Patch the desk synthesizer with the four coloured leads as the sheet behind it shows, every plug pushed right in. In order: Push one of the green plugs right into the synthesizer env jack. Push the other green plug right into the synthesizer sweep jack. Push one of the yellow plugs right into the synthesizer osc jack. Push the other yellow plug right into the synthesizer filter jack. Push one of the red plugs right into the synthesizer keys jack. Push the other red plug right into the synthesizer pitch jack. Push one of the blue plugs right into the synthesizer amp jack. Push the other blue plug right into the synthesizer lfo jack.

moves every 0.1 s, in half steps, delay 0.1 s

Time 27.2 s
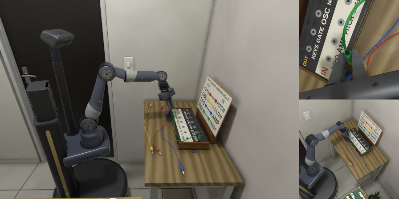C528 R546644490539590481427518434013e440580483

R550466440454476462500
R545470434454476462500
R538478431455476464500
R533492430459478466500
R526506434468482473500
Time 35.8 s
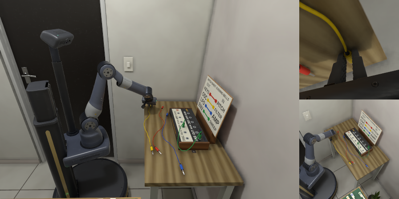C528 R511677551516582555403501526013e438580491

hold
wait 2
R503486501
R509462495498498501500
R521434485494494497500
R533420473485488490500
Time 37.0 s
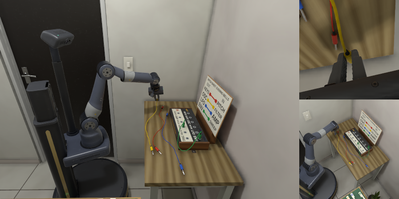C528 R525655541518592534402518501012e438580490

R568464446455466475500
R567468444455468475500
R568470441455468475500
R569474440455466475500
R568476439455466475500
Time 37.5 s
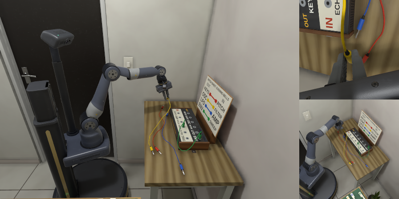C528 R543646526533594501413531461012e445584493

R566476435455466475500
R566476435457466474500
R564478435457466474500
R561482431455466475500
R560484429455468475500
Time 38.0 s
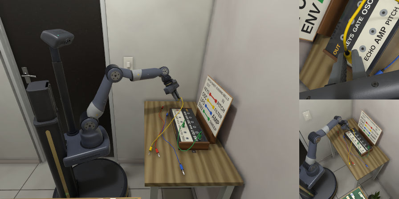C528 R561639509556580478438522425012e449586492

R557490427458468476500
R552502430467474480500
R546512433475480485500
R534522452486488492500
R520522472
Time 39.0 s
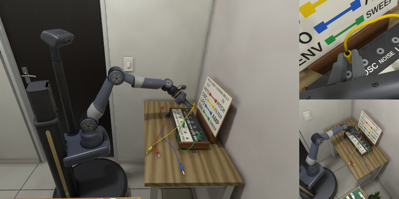C528 R579642486576558471464500407012e453587487

hold
R498498501
hold
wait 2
R504502479499500498500
R508508463497500499500
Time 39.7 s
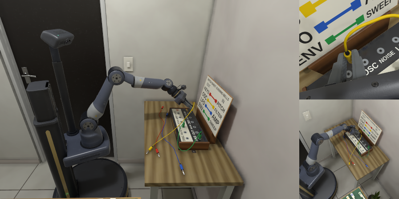C528 R579641486576557471464500407012e453587487

R508524463497500499500
R504536472
R501538486
R499532494
R499524498
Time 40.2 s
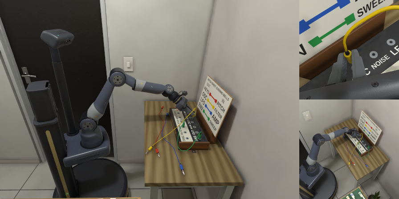C528 R581650479577557470464499407012e456588484

R499522498
R499520498
R497516499
R499510498
hold
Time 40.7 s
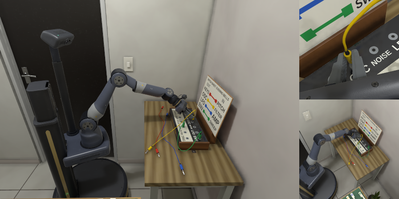C528 R581655479577557470465499406012e457590485

hold
hold
hold
hold
R499512498
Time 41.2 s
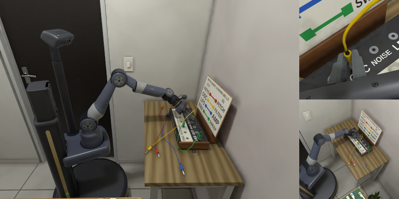C528 R581655479577557470465499407012e458590485

R499526498
R499536498
R500538496500502504500
R502544496
R504538495501500506500
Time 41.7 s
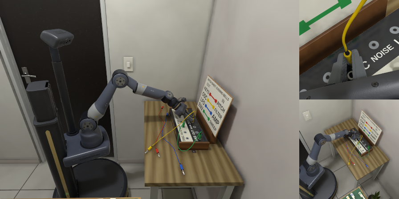C528 R581661479577557470464499407013e460591485

R502536496
hold
hold
hold
R498514497500502504500
R496502498498502501514
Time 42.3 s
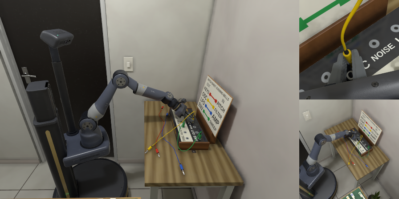C528 R581662479577557470465499406012e460592485

R496500498
hold
hold
R496494500
R482482506
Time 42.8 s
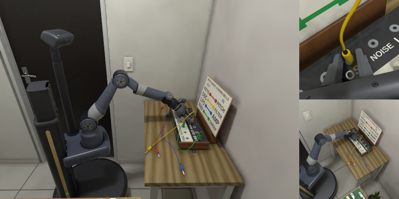C528 R581662479576557469464498407026e460592485

R465464511502500499500
R450442509511508498500
R440430501522520498500
R440438493539538495500
R446456488554552493500
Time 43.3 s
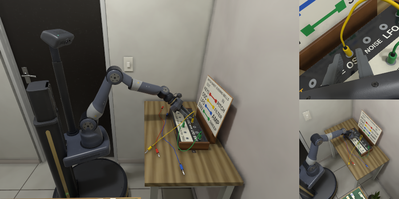C528 R571651481575558469458506410026e449585485

R453472484560560492500
R457478482558562491500
R458482481553564492500
R457482479552566490500
R456484480549568489500
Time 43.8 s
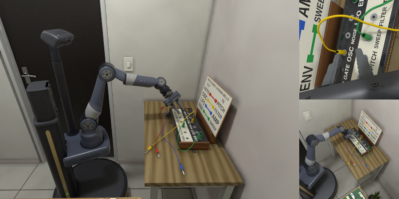C528 R558643477562570465423548458026e441580483

R455486478547570489500
R456488477544572488500
R457488474541572487500
R457490474538574487500
R456492473537576488500
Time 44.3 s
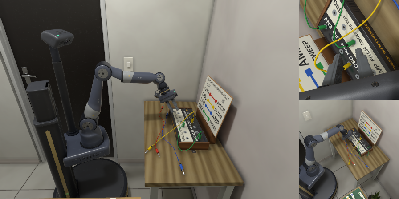C528 R546639471547579461428560535026e436578481

R458494472534576487500
R458494469531578486500
R458496469527580486500
R460498468524580486500
R462500467521580485500
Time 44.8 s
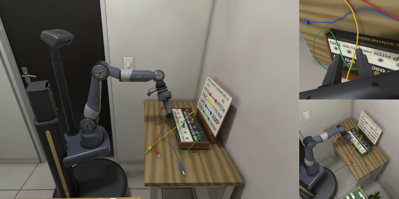C528 R535638463529587459482547587026e434577479

R462502467519582484500
R464506466517582485500
R464508463512582486500
R466510462510582485500
R469512463507584484500
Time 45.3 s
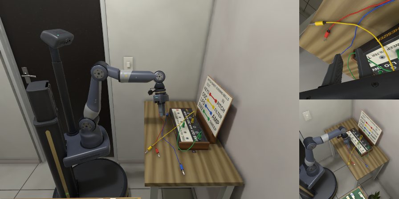C528 R525639454511591459555529579026e434577477

R471516463502584485500
R473520462501584486500
R478522462498584485500
R480526463494584485500
R482530466490584487500
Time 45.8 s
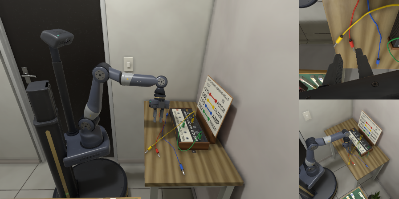C528 R517644444493591460598515516026e438579474

R482536466489582486500
R486546464487572487500
R486554464488560491500
R488550472492534495500
R492538482496512498500
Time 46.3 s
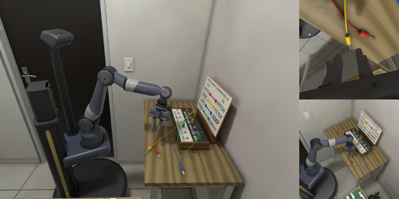C528 R513655434476589462586501448026e446582470

R495520491
hold
hold
hold
hold
R492518495
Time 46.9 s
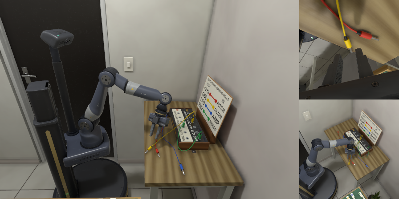C528 R512660432474589462583500444026e447583469

R487536489
R484548484502502499500
R486550485
R489546486
R490540487
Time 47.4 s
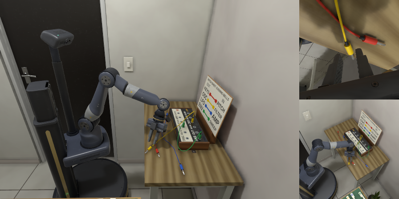C528 R509670429475589463582500443026e448584467

R491532489
R492522491
R494510494
hold
R498504497501500502474
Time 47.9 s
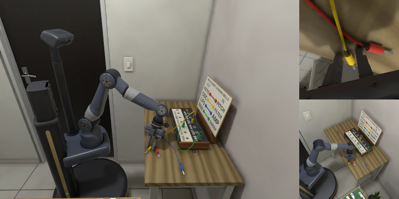C528 R507677427475589463582500443026e449585466

hold
hold
hold
hold
hold
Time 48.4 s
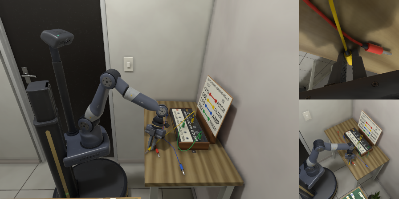C528 R508677426475590463582500443013e449585466

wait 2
R498482504
R503454505500500500500
R515426510507504489500
R524412514516510476500
R531410517525516464500
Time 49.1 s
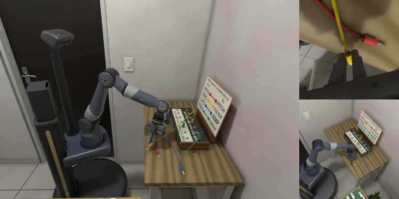C528 R509668427477591465582499442013e446583467

R537418520530520457500
R542424524534522452500
R547426524534522452500
R552426525534522452500
R557428526534522452500
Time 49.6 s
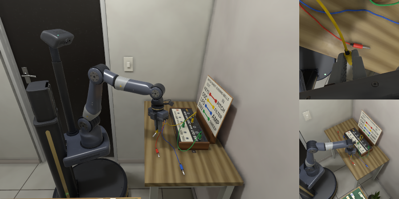C528 R520646433512599493567487427013e434578466

R561432529533520450500
R567436530533520450500
R573442533534522452500
R578452533534522452500
R583466534533522450500
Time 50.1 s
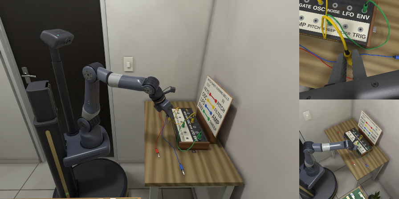C528 R537629440555582515544487411013e428576466

R583482534533520453500
R579504532529518459500
R571520530522514466500
R553530522514510480500
R532530516
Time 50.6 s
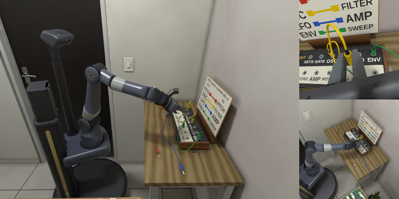C528 R559625449585549521524499403013e432577466

R514518508501500497500
hold
hold
hold
hold
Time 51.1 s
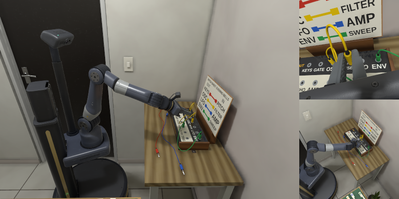C528 R563630451587545520522500403013e435579466

hold
R500500500
hold
hold
hold
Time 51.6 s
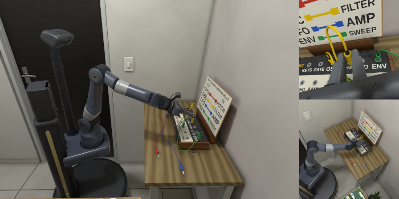C528 R563630451587545520523500403013e436579466

hold
R507518500
R516538500499502498500
R515554498498502497500
R508556498498502497500
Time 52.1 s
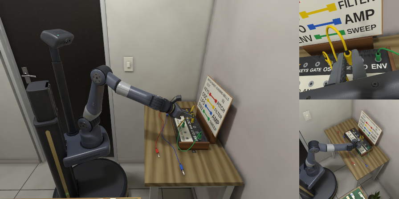C528 R566635451587545519522500402013e438580465

R503558498
R500554500499502498500
R497546499
R493536500
R483522499
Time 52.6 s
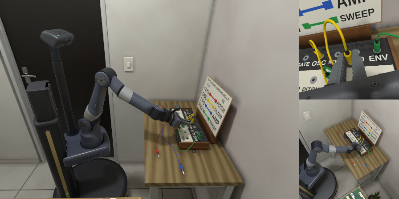C528 R566650450588544518521498402013e444582464

R476510498
R483502499
R493502500
R497508499
R498514501
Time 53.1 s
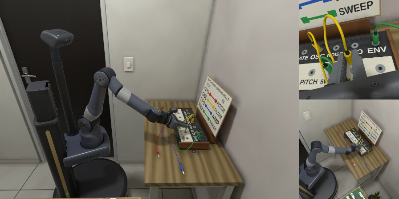C528 R562652450588544518521498402013e443582463

R500516500
R500516500
hold
hold
hold
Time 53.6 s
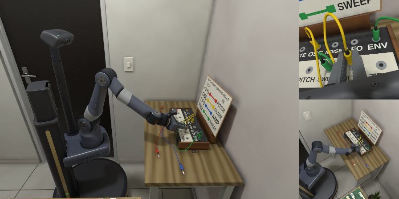C528 R562656450588544518521499402013e444583463

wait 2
R498512497
R500524496
R501532497498500501500
R501534497498500504500
R502540496497502506500
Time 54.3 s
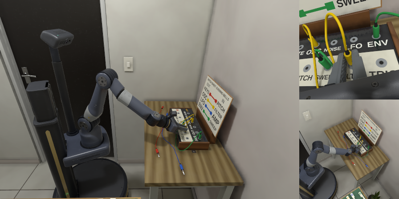C528 R562658451588543519522499402013e446583462

R502534496
R502530496499502505500
hold
R502530496
hold
hold
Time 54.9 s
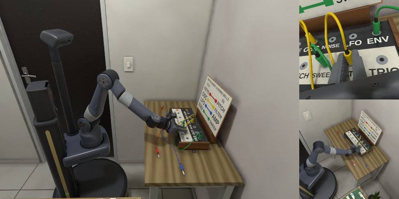C528 R562661451588543519522498402013e448584462

R500514496499502505500
R500502496499502503514
R500498496498502501500
hold
hold
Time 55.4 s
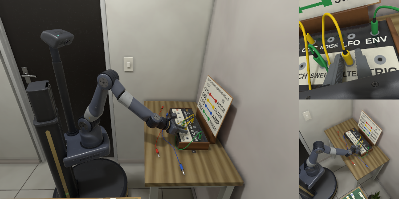C528 R563661450588543518521498402027e447584462

R495496499
R477484497
R458470492498498501500
R444452491490492506500
R437444491479484515500
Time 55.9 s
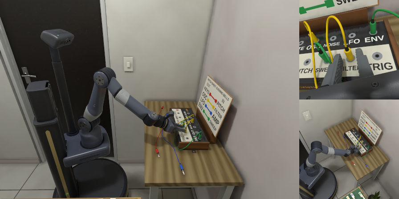C528 R557657449588545518522497403027e442582463

R440458493465474523500
R446478495456468528500
R448488494452466533500
R446490490450466534500
R442494488449466532500
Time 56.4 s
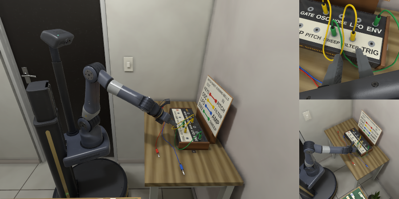C528 R541648447569570518550473418027e428576467

R441496486448464533500
R440498485448464533500
R442498485450466534500
R441500484450466534500
R443502482449464532500
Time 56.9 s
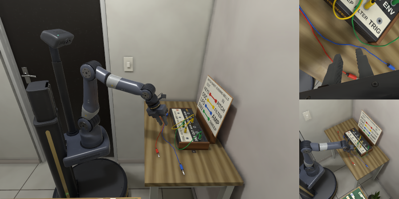C528 R526647444540592497581463455027e423575470

R444506480449464532500
R448514475450466534500
R466526469450466534500
R484536465450464534500
R501544462453466530500
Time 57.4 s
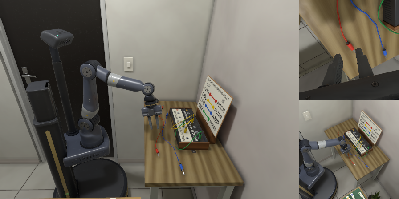C528 R513651437517591463598481500027e422574473

R509546464460472526500
R509544472475484517500
R506538478490494506500
R502522487
hold
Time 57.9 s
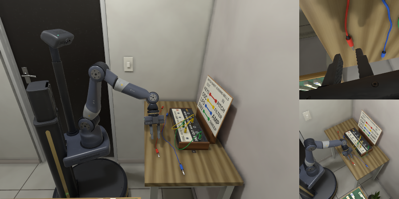C528 R515662430511582444598500519027e432577473

R500500500500500500500
hold
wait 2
R503516489500498500500
R506532478
R506542475500498500500
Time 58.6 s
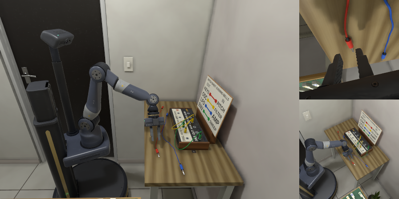C528 R516665428511582444598500520027e434577472

R505546476499496498500
R506542478
R505534481
R502526485
R502518487
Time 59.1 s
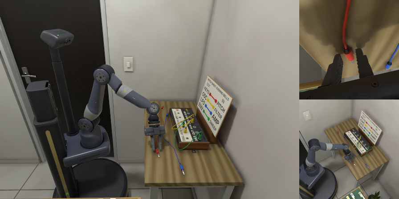C528 R517675422513582444598500522027e440580469

R500508493
R500506496500500500473
hold
hold
hold
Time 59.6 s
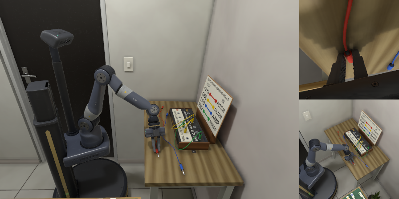C528 R517676421512582444598500522013e441581469

hold
R503506498
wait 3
R504482502
R505456509503500498500
R503426524511506496500
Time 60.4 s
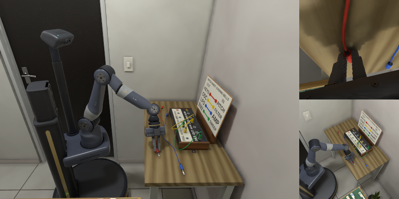C528 R518674421513582444598500522012e441580469

R502412538521512492500
R503414556534520487500
R507424570545528482500
R512438579551532479500
R520448586552532481500
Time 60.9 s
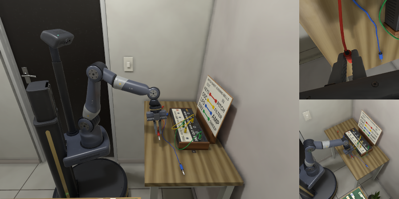C528 R519653435515593466599484502012e431577471

R531456591553532480500
R536464592552532478500
R544470590552532478500
R552474588552532478500
R559478588553532480500
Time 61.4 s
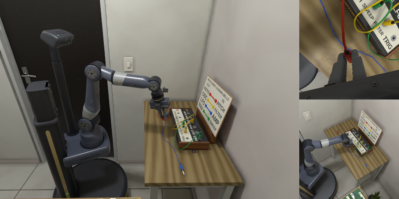C528 R529642459530595506589474463012e428576472

R562482584553532480500
R567486579552532478500
R570488575551532479500
R574492575552534478500
R575496572551532479500
